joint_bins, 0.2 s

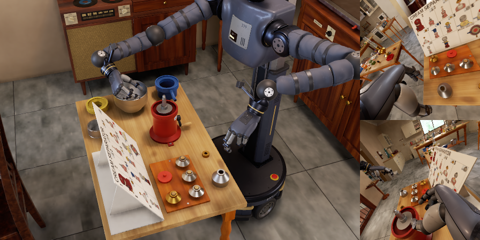R joints 66 14 -41 40 110 -89 -12, 610 -45 222, -66 56 -50, 65 76 0, 25, tips 15 19 124, 15 74 125, 6 44 74, -10 40 66, -21 39 59. L joints -2 102 -6 121 69 -48 51, 471 402 211, 1 -4 -100, -99 -12 -1, 70, tips 15 -4 125, 24 -89 126, 6 -89 125, -10 -40 66, -22 -39 60. Torso joints 706. Base. Camera 1229 1145 1228, -43 -62 -66, -82 57 0

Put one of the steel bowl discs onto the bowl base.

128 128 128 128 128 128 128 66 128 128 128 128 128 128 128 128 128 128 128 128 128 128 128 153 111 105 125 120 119 131 186 128 128 128 128 128 128 128 128 128 128 128 128 128 128 128 128 128 128 128
